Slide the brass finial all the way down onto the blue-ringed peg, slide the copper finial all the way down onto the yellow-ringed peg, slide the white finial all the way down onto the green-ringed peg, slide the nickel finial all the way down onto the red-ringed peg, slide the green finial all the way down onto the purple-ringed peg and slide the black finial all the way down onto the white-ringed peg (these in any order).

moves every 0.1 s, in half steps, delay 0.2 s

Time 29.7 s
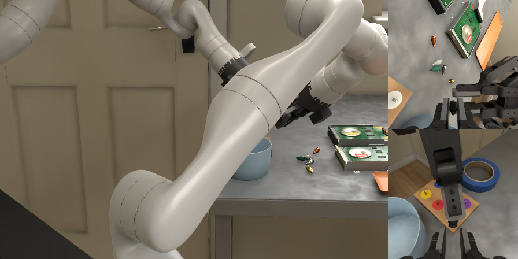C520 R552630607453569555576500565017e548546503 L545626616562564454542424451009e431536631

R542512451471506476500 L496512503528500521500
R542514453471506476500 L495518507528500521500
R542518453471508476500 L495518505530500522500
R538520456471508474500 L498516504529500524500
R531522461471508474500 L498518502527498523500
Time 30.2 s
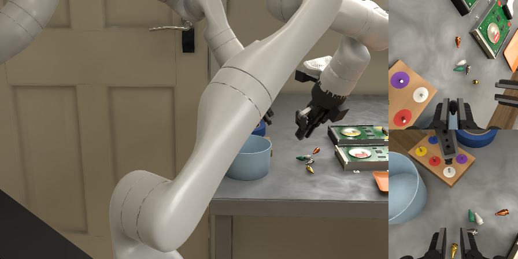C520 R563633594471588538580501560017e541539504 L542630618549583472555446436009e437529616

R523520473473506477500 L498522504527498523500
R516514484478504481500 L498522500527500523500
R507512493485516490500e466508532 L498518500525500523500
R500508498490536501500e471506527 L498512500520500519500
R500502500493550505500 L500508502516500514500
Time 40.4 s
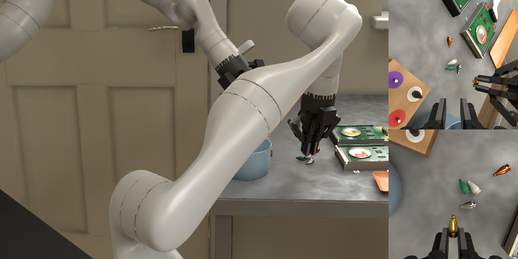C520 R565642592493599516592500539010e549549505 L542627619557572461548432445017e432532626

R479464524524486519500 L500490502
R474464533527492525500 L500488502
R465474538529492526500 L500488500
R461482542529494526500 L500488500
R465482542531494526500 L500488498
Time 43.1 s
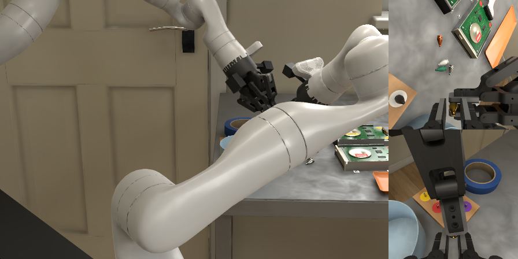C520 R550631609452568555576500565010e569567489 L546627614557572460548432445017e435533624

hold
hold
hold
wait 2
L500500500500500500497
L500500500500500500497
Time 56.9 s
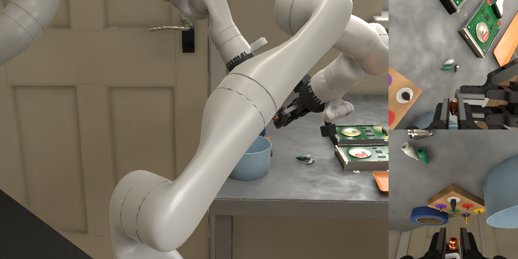C520 R552630607453569555424501435016e545545506 L545626615551579466552440439009e438531618

R530508488490486467500 L438514511529500524500
R533512490488486466500 L438520513531498524500
R533514496488486466500 L438524511531498524500
R532514502488486466500 L445528507529500526500
R532516504486486468500 L455530507529500526500
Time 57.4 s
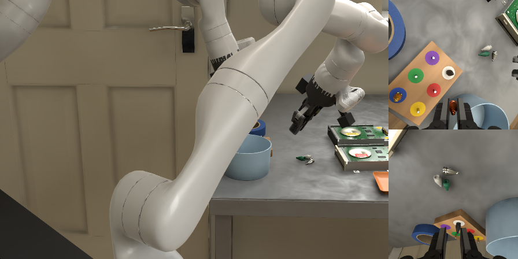C520 R560632603469584544435516425016e539541508 L529629619534593488562468428009e436522604

R530522506484484470500 L469530506527500523500
R528522505484484470500 L484524502522500519500
R525522509484482470500 L494516501514500514500
R525524509481482472500 L498506500507500507500
R521528509481484472500
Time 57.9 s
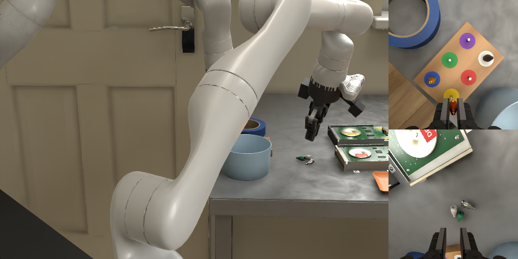C520 R569636604491595529453522414016e531546517 L520636620515598509565497424009e442521589

R515526506481484472500
R507520505481484476500
R506516503484486482500
R502512500488478486500
R500504500491460491500e504504498
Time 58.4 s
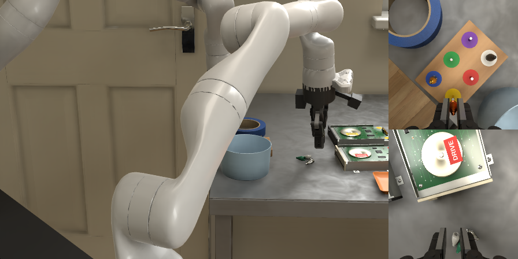C520 R573642606511599512473515405016e524557528 L520637620513598511565500424009e444522587

R498500502493446493500e520496488
R504500498491442493500e524498487
R500500500491442495500e524500489
R498500500493444495500e524502489
R500500500493444495500e524502489
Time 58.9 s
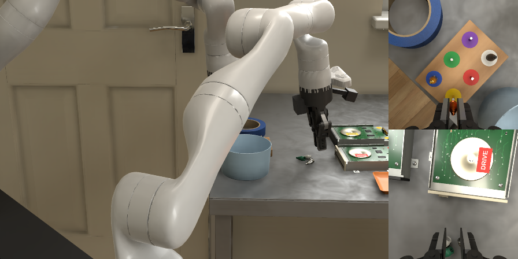C520 R574643606515598509518506402016e526559528 L520637620513598511565500424009e444522587

R500500500492452497500e519504490
R500500500496474498500
hold
hold
hold
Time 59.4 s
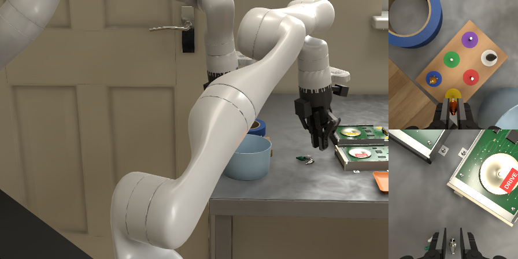C520 R574644606515598509555499416016e531560526 L520637620513598511565500424009e444522587

R502510502 L500508500
R503522504 L498514500
R504532502 L498518500
R504530502 L500512500
R506526503 L502508500
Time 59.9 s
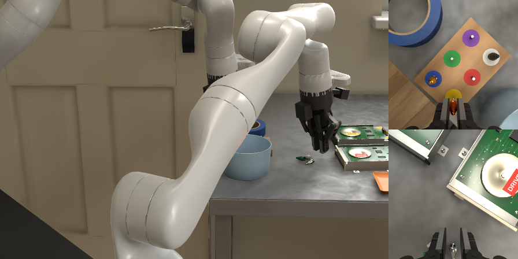C520 R574647606515598509554500416016e531561526 L520639620513599511565500424009e444523587

R504522502 L500508500
R494510497 L500508500
R487500492 L500510500
R483500490 L500512500
R483500490 L500514500
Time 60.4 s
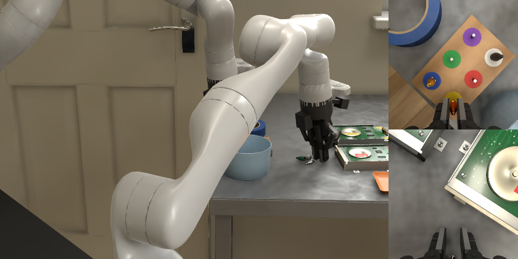C520 R574652606515598509554500416016e532563527 L520641620513598511565500424009e445524587

R483500490 L500512500
R483500490 L500508500
hold
L500500500
R500500500500502502500
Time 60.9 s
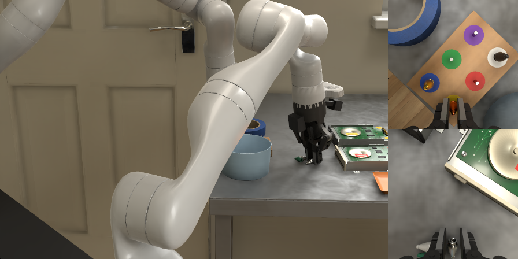C520 R570652603515598509554500416016e530556524 L520644620513598511565500424009e447525587

hold
R500500500500500500500
R500500500
hold
hold
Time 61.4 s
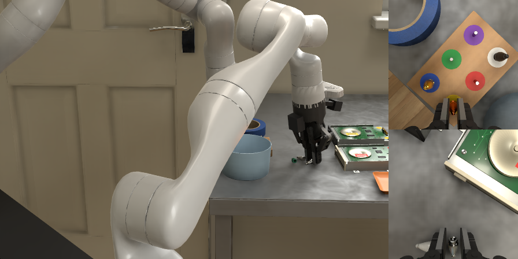C520 R570652603515598509553500416016e530556524 L520644620513598511565500424009e446525587

hold
hold
hold
hold
hold
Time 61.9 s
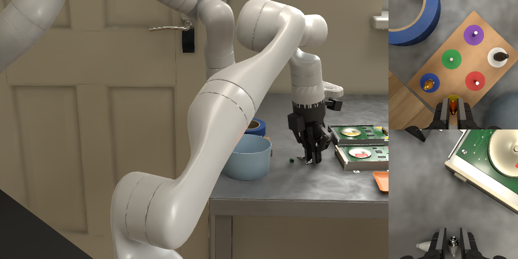C520 R570652603515598509554500416016e530556524 L520644620513598511565500424009e446525587

hold
hold
hold
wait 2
R500500500500500500492
hold
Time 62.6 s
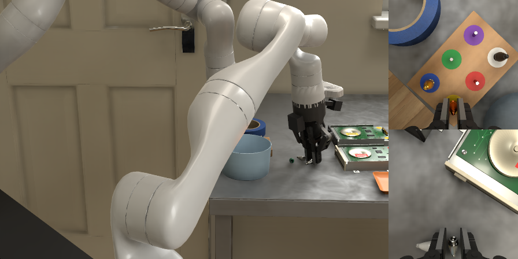C520 R570652603515598509554500416016e530556524 L520644620513598511565500424009e446525587

hold
hold
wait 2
R500500500500500500496
hold
hold
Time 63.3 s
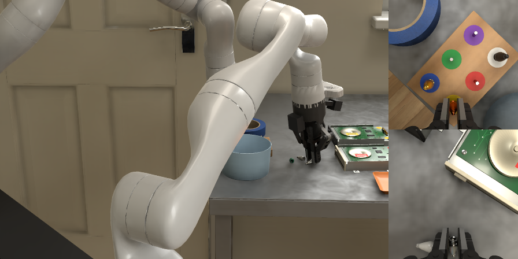C520 R570652603515598509554500416011e530556524 L520644620513598511565500424009e446525587

hold
L500500500500500500508
hold
hold
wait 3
R500498500 L500496500
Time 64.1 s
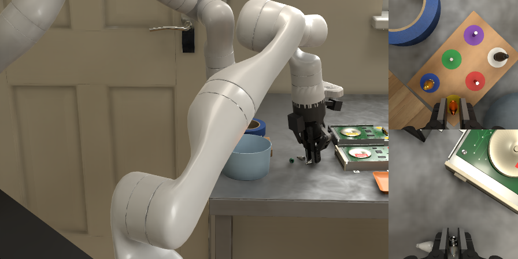C520 R570652603515598509554500416010e530556524 L520644620513598511565500424017e446525587

R498486498 L500480500
R496470498 L502464498498500498500
R494452497 L504464498487500488500
R494452497500506502500 L506476499478500481500
R496470500504530502500e483488504 L506480503480500481500
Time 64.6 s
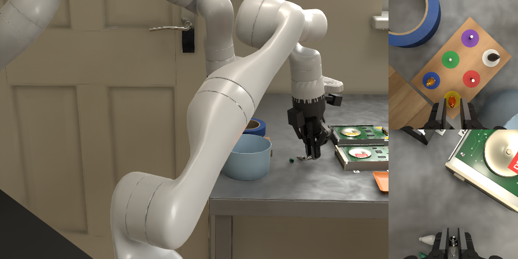C520 R569647603515598510554500416010e530554523 L521639620515598510565497424017e445523587

R500494498507554505500e472494513 L510482497482500482500
R500502500509562507500e466496518 L508486499482500484500
R500498502509562505500e464498518 L510490503484500486500
R500498500507562505500e464500518 L510488499484500486500
R500502498507562505500e465504520 L510488499482500486500
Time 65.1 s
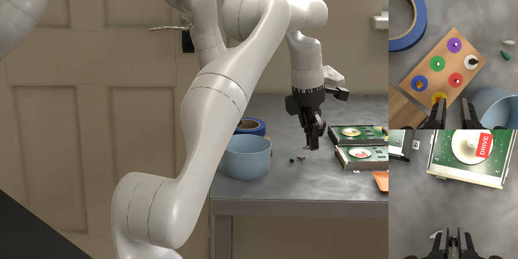C520 R569642603514599510515507401010e524550525 L523634620531595492563473427017e435519599

R500496502511552509500e485496504 L512488503480500483500
R493484505516534518500 L518486500476500481500
R490474503519520524500 L520484498472500479500
R483476504521516527500 L520482500470500478500
R477482507519516528500 L520482502474500479500
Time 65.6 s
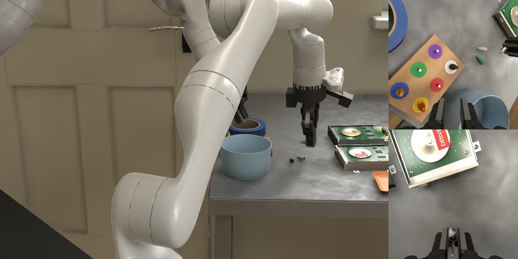C520 R568639603508599515468517407010e519549526 L527630619545586476557451434017e429520612

R475482509519516528500 L522484503480500483500
R477486509518516530500 L522486501485502488500
R475486509516516530500 L522486499
R473488509514516530500 L522488501
R473488509514516532500 L523488497
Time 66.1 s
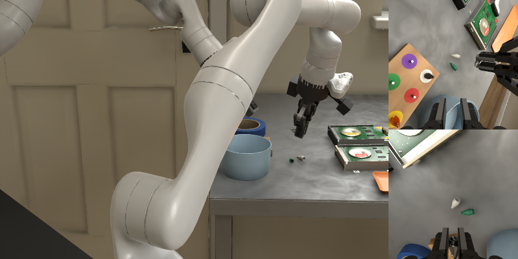C520 R561635606486594532448521417010e528542517 L533625619557572461548432444017e424527627

R475492509514514532500 L522492501
R473494509512514534500 L522490499
R473496509512514534500 L523492497
R477496507510512533500 L520496498
R483496504508510531500 L514500498
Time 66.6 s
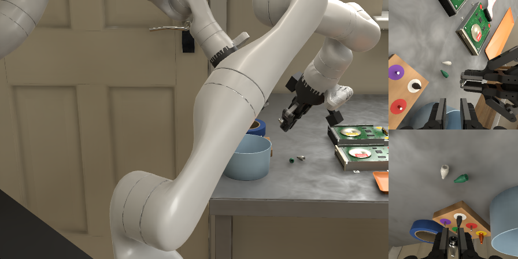C520 R553632608465581547431512428010e536542511 L539622619557572460547432445017e427529626

R488496503507508525500 L511500495
R494498501506506517500 L504504497
R498500502 L502502500
hold
hold
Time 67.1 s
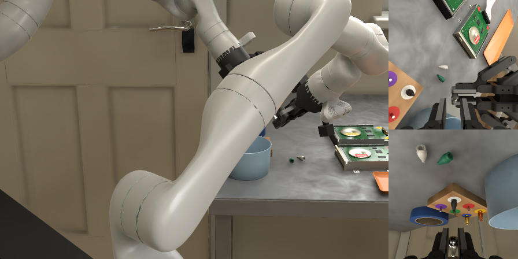C520 R550631609452568555424500435010e545546507 L542622618557572460547432444017e430530626

hold
L505508493
L510514487
L512520481
L512516485
L509514489
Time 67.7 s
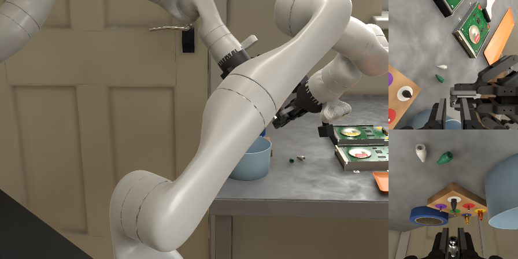C520 R550631609452568555424500435010e545546507 L544624616557572460547432445017e431531625

L509510493
L506506499
L502504498
hold
L500502498500500500490
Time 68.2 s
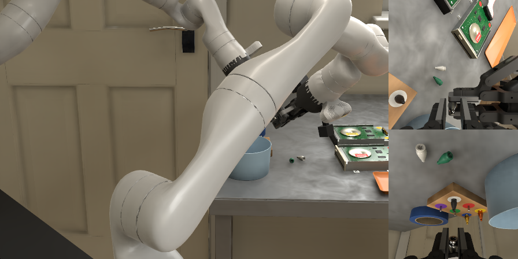C520 R550631609452568555424500435010e545546507 L546627614557572460547432444017e434533625

hold
hold
hold
hold
hold
hold
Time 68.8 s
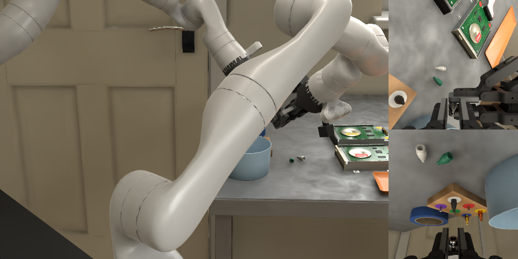C520 R550631609452568555424500435010e545546507 L546628614557572460547432444009e434533625

L500500500502500502497
hold
L500500500500500500500
hold
hold
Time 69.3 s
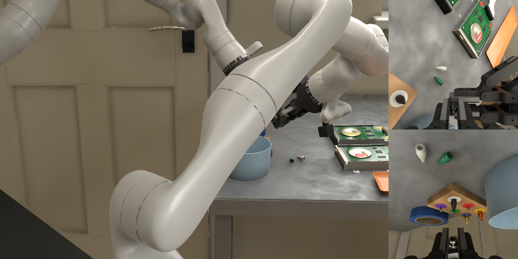C520 R550631609452568555424500435010e545546507 L546627614557572461548432444009e434533624

R500500500500500500510
R500500500500500500506
hold
hold
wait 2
R505498495 L500496502
